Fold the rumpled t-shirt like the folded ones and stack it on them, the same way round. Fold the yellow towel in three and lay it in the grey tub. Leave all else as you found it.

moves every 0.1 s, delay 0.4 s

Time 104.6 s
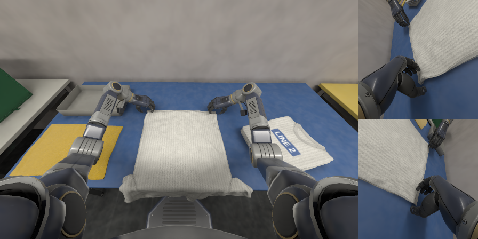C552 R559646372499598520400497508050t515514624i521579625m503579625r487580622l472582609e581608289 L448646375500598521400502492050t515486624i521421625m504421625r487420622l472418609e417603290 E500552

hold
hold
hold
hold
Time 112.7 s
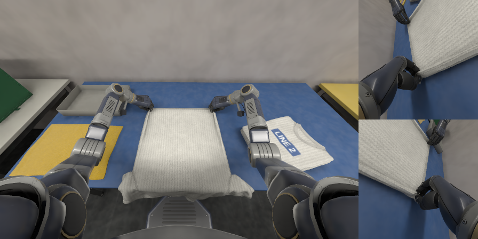C552 R558644379500595530401495516000t515550619i520561626m503557625r487552622l473554609e579609289 L449644380499595530402505483000t516450619i521439626m504445625r487449622l472446609e418605288 E500552

R500500512506503502500i499472488 L500501511506497498500m500512494
R500500511506503502500t506528482 L500500511506497499500t505471481r500501500l501501500
R501500512506503501500r500499500 L501500510506497499500
R500501512506503501500m502488494 L500501510506497498500
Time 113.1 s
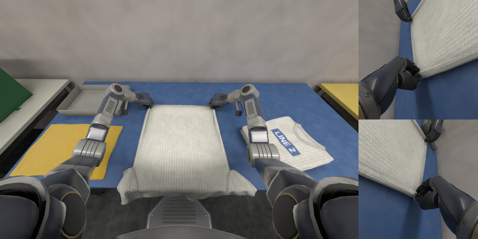C552 R558644384500593537402492520000t515550619i521561626m503555625r487552622l472554609e578610288 L448644385500593537402508480000t516450620i521440626m504445625r487449622l472446609e419606288 E500552

R500500512506503502500t505529481i498472487l500499500 L500501511506497498500i499528487
R500501511506503502500 L500501511506497499500
R500500512506503501500t505529481r500499500 L500500511506497499500
R500501512506503501500 L501500511506497498500
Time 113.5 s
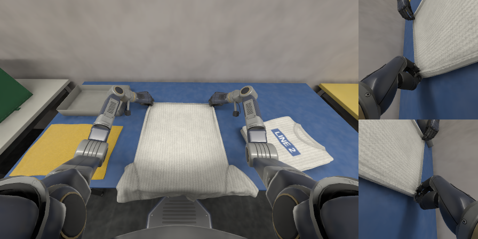C552 R558644391500589546404487524000t516550620i521561626m503555625r487551622l472553609e577610289 L448645391500589546404513476000t516450620i521440626m503445625r487449622l473447609e420607288 E500552

R500500512506503502500 L500501511506497498500
R500501512506503502500 L500501511506497498500
R500500512506503501500 L500500511506497499500
R500500511506503501500 L500500510506497499500
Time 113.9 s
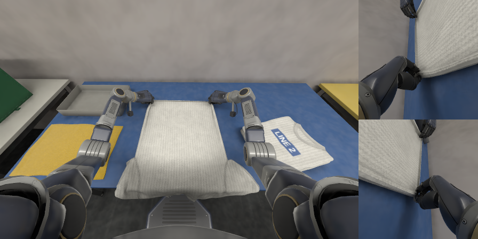C552 R558645397500585553405483526000t516551620i522561626m504555625r487550622l472552609e575610290 L449645396500585553405517473000t515450620i520440626m503445625r487449622l473447609e422608289 E500552

R500499508505502501500 L500500508504497499500
R500499503 L500500503502499499500
R500499500
hold
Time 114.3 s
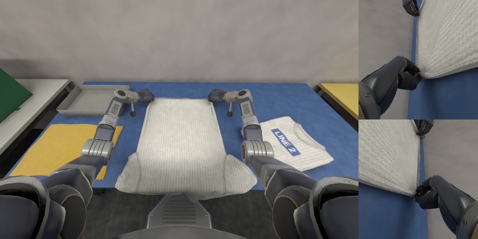C552 R558645403500579561407478529000t516551620i522561626m504555625r487550622l472552609e574609291 L448645402499580560407522470000t515450620i520440626m503445625r487449622l473447609e425608290 E500552

hold
hold
hold
hold
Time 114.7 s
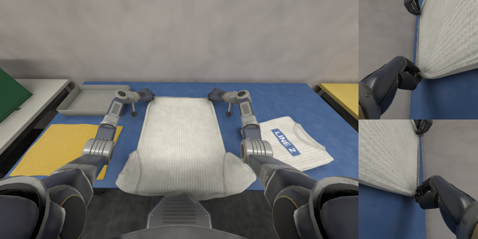C552 R558645404500579562407478529000t516551620i522561626m504555625r487550622l472552609e573609292 L448645403499579561407523470000t515450620i520440626m503445625r487449622l473447609e425608290 E500552

hold
hold
E500506
E500523
E500539
E500541
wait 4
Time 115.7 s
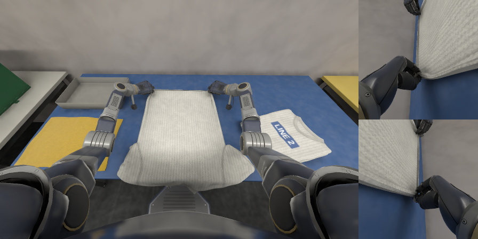C560 R558642406501579562407478529000t516551620i522561626m504555625r487550622l472552609e573606293 L449643405500579561407523470000t515450620i520440626m503445625r487449622l473447609e425605292 E500559

hold
hold
hold
hold
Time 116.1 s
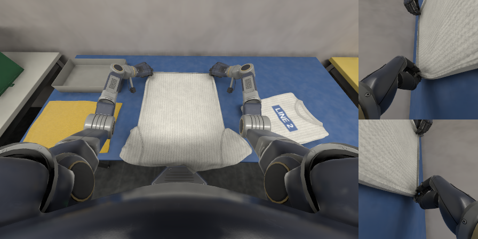C562 R558641407501579562407478529000t516551620i522561626m504555625r487550622l472552609e573605294 L449642406500579561407523470000t515450620i520440626m503445625r487449622l473447609e425604293 E500562

hold
R501501499
R502503499
R503503499
R503503499t505528481
Rt503520489i498477491m501491496r500502500l500502500
R501500499t500500499i498489497m500499499r500507500l500506500
R501499499t498485504i497497499m500504500r500508500l499507500
R501499498t498483505i496499499m500505500r500508500l500506500
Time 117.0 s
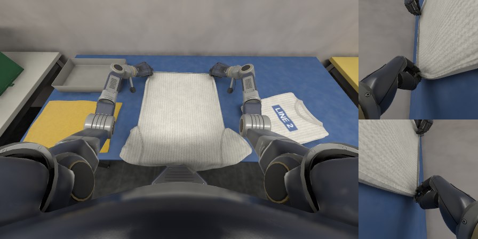C562 R559643407501579562407478529000t516551620i522561626m504555625r487550622l472552609e573605295 L449642406500579561407523470000t515450620i520440626m503445625r487449622l473447609e425604293 E500562

R501499498t499483505i498499499m500505501r500504500l500505500
Rt500489502i499502499m500505500r500504500l501505500
R500499499t500496500i500503500m500503500r500503500
Ri500503500m500502500r500503500l500503500
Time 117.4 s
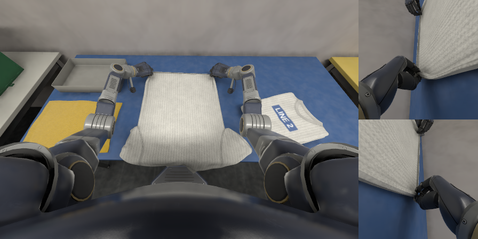C562 R560643407501579562407478529004t515540623i521559626m504558625r487558622l472559609e573605295 L449642406500579561407523470000t515450620i520440626m503445625r487449622l473447609e425604293 E500562

R501499499t500499499i501504500m500503500r500504500l500503500
Rt500497500i500504500m500504500r500504500l500504500
R501498498t500496500i500504500m500504500r500504500l500504500
R501498498t500496500i500504500m500504500r500504500l500504500
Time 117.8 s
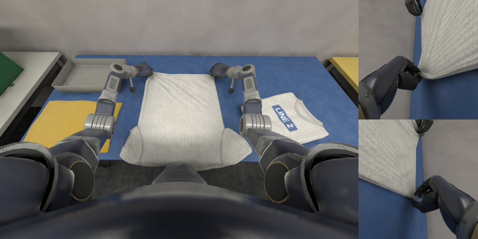C562 R560643407501579562407478529016t515530625i521561625m504562625r487562622l473564609e573604295 L449642406500579561407523470000t515450620i520440626m503445624r487449622l473447609e425604293 E500562

R501497498t500495500i500505500m500505500r500505500l500505500
R501496498t500497500m500503500
R501495498t500494500i500506500m500505500r500506500l500506500
R501495497t500496500i500504500r500503500l500504500
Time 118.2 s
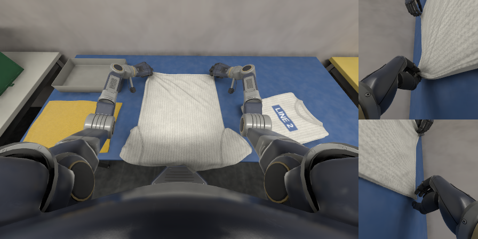C562 R560643407501579562407478529025t515527624i521566625m504567625r487567622l473569609e574604295 L449642406500579561407523470000t515450620i520440626m503445624r487449622l473447609e425604293 E500562

R502495497t500493500i500506500m500507500r500506500l500506500
R501494496499500501500t500497500i500503500m500503500r500503500l500503500
R499486492497502502500t500496500i500504500m500504500r500504500l500504500
R497478488494505503500t500497500i500503500m500503500r500503500l500503500
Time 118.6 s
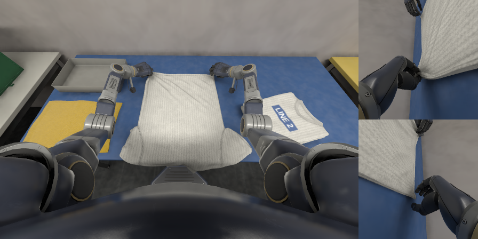C562 R561642406501579562407478529034t515522624i521572625m504571625r487572622l473574609e574605294 L449642406500579561407523470000t515450620i520440626m503445624r487449622l473447609e425604293 E500562

R495474485493505504500
R495474485493505504500t500497500i500502500m500502500r500502500l500502500
R495474485492505504500
R496476486493505503500
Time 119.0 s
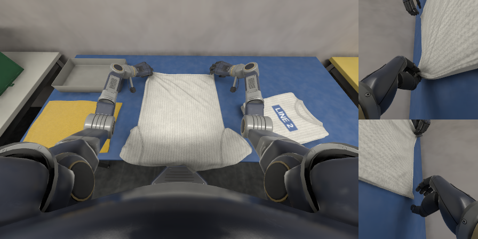C562 R561636403501582558409477534045t515517624i521577625m504577625r487578622l473580609e575606292 L449642406500579561407523470000t515450620i520440626m503445624r487449622l473447609e425604293 E500562

R498486492496503502500
R499495497
hold
hold
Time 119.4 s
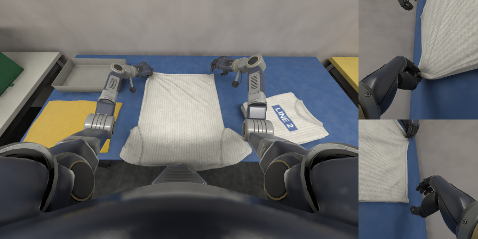C562 R559626397500587549413476542050t515514624i521579625m504579625r487579622l473582609e576608290 L449642406500579561407523470000t515450620i520440626m503445624r487449622l473447609e425604293 E500562

R490495484497500501500e502505494 L501498498500499500500
R481490468494500502500 L502497497500498499500
R479489462493501502500 L502496497501498498500
R479489463493501502500 L501496498501498498500
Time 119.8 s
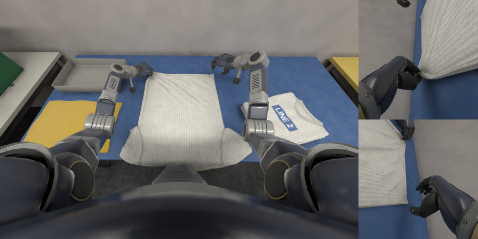C562 R559624396500588547414476544050t514514624i521579625m504579625r487579622l473582609e577607290 L449642406500579561407523470000t515450620i520440626m503445624r487449622l473447609e425604293 E500562

R479490464493501502500 L502497498500498499500
R479490464493501502500 L503498498500498499500
R479490464493500503500 L502498498500498499500
R479490464493500503500 L502496498500498498500
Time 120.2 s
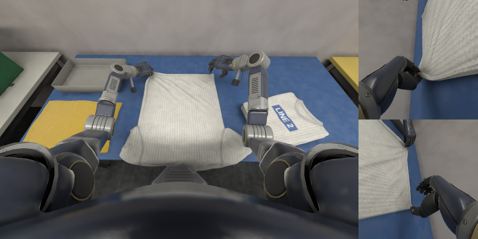C562 R550619381498592539415478547050t515514624i521579625m504579625r487579622l473582609e576613284 L449641406499579562409525468000t515450620i520440626m503445624r487449622l473447609e425606292 E500562

R479490464493501502500 L502496498
R479490464493501502500 L502497498500499499500
R479489464493500502500 L502497498500498498500
R479489464493500502500 L502497498501498498500
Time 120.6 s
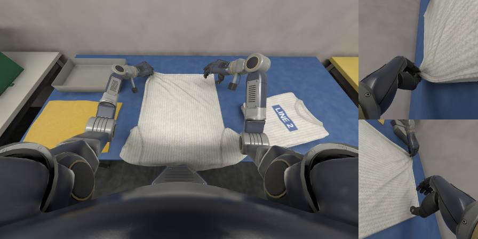C562 R541615365495595529416480550050t515514624i521579625m504579625r487579622l473582609e573617279 L450640405499579561410526465000t515450620i520440626m503445624r487449622l473447609e426607290 E500562

R480490464493501503500 L502497498501498499500
R480490464492501503500 L502497498500498499500
R479490464492500502500 L502496498500498498500
R481491467494500502500 L502497498
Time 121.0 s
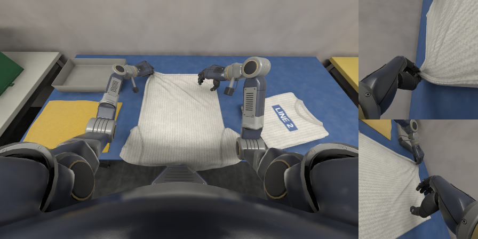C562 R532611351493598521417483553050t515514624i521579625m504579625r487579622l473582609e571620276 L451639405500579561412528463000t515450620i520440626m503445624r487449622l473447609e426608289 E500562

R489494480496500501500
R497498493
hold
R500499500
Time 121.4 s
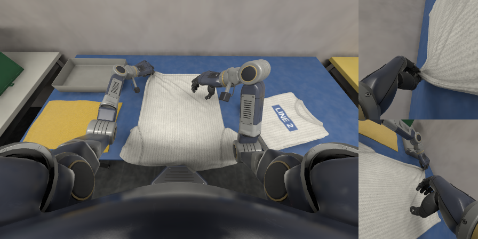C562 R522607333489599509418486556050t515514624i521579625m504579625r487579622l473582609e568621274 L452638405500579562413531460000t515450620i520440626m503445624r487449622l473447609e426609288 E500562

hold
L500499498500499500500
hold
L499499499 B499501499
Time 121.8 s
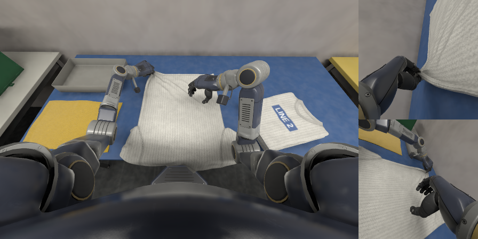C562 R521606331489599508418487556050t515514624i521579625m504579625r487579622l473582609e568621275 L452638405500579562413530461000t515450620i520440626m503445624r487449622l473447609e426609288 E500562

L498499500 B499502497
L497499499 B498502496
L496499499500499500500 B498502495
L496499500500498500500 B498503494
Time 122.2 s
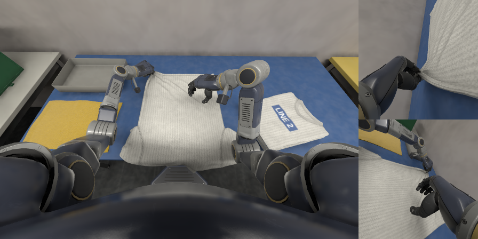C562 R521606331489599507418487556050t515514624i521579625m504579625r487579622l473582609e568621275 L452638404499579561414530460000t515450620i520440626m503445624r487449622l473447609e426609288 E500562

L496498500 B497504493
R500500499 L495499500500498500500 B496504493
L493499499e496498500 B496505492
L493499499501498500500e496498500 B496505490
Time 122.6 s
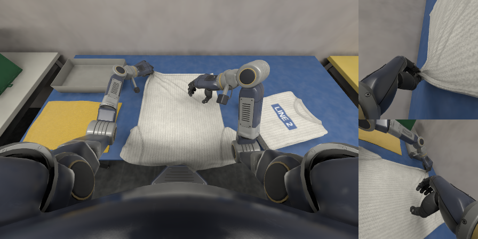C562 R521606331489599508418487556050t515514624i521579625m504579625r487579622l473582609e568621275 L451638405499579561414530459000t515450620i520440626m503445624r487449622l473447609e426609288 E500562

L493499500501498500500 B495506489
L493499500500498500500 B495506489
L491499500500497500500 B494507488
L490499500500497500500 B494507486
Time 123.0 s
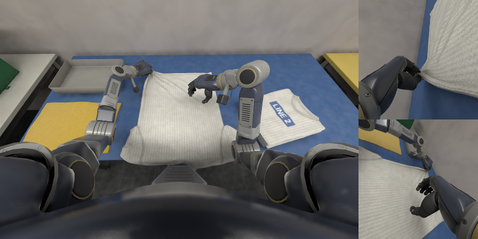C562 R521606331489599508418487556050t515514624i521579625m504579625r487579622l473582609e568621275 L447638405497579562415531456000t515450620i520440626m503445624r487449622l473447609e425609288 E500562

L490499499500497500500 B494508485
L489499500500497500500 B493508485
L489499500500497500500 B493508485
L488498499500497500500 B493509484
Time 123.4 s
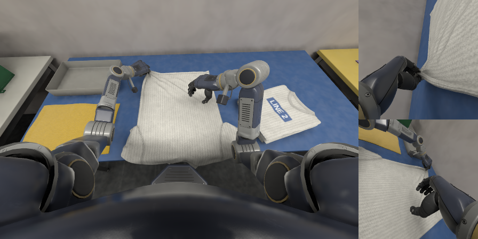C562 R521606331489599508418487556050t515514624i521579625m504579625r487579622l473582609e568621274 L443638406494579561417531453000t515450620i520440626m503445624r487449622l473447609e424609287 E500562

L488499499500496500500 B492510482
L487500500500496500500 B492510482
L486499499501496500500 B492510481
L486498499500496500500 B491511481
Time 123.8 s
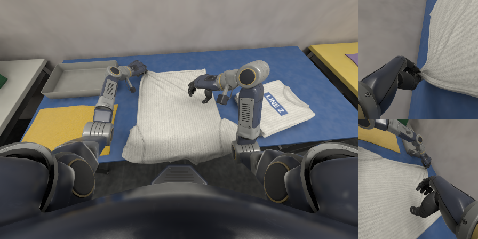C562 R521606331489599508418487556050t515514624i521579625m504579625r487579622l473582609e567621274 L439638406492579561419531450000t515450620i520440626m503445624r487449622l473447609e423609287 E500562

L486499499500496500500 B491511480
L485499498500496500500 B491511479
L485500498500496500500 B490511479
L485499498500496501500 B490512479
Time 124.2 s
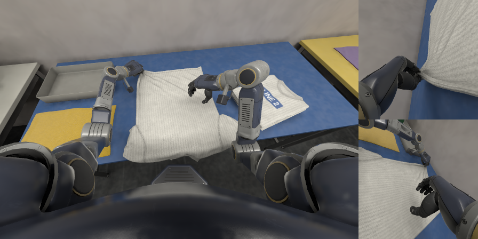C562 R521607331489599508418487556050t515514624i521579625m504579625r487579622l473582609e568621274 L432638406488579560423531444000t515450620i520440626m503445624r487449622l473447609e422609286 E500562

L485499497500495501500 B490512478
L484499497500495500500 B490512477
L484499497500495500500 B490513477
L484499497500495500500 B490513477
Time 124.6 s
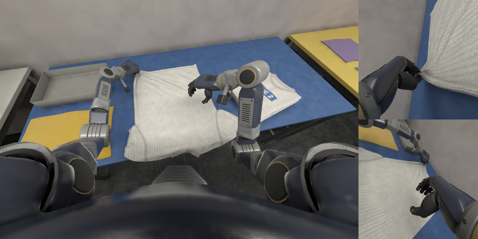C562 R521606331489599508418487556050t515514624i521579625m504579625r487579622l473582609e567621274 L425638405484579559426530440000t515450620i520440626m503445624r487449622l473447609e420609285 E500562

L483499496500496500500 B490513476
L483499496500495500500 B490513476
L484499496501495500500 B489513476
L483499495501495500500 B489513476
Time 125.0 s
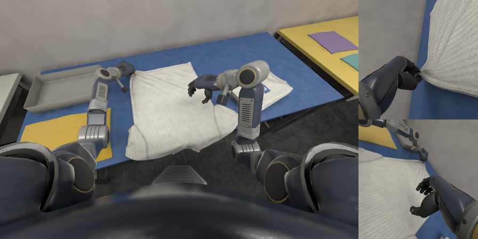C562 R521606331489599508418487556050t515514624i521579625m504579625r487579622l473582609e567621273 L418638405480579558431530435000t515450620i520440626m503445624r487449622l473447609e419610284 E500562

L483498494500495500500 B489513476
L484498495500495500500e494499497 B489513476
L484500495500495500500 B489513476
L483499494500495500500 B490513476
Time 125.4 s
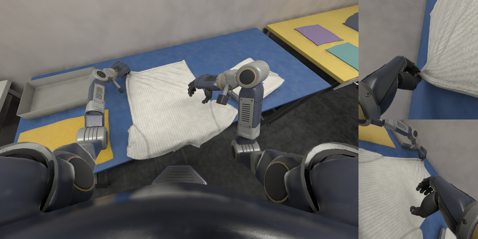C562 R521606331489599508418487556050t515514624i521579625m504579625r487579622l473582609e568621274 L409638403475579557436531429000t515450620i520440626m503445624r487449622l473447609e418610281 E500562

L484499494500496501500 B490513476
L484499494500495501500 B489514476
L485499493500495500500 B489513476
L484498492500495500500 B490513476
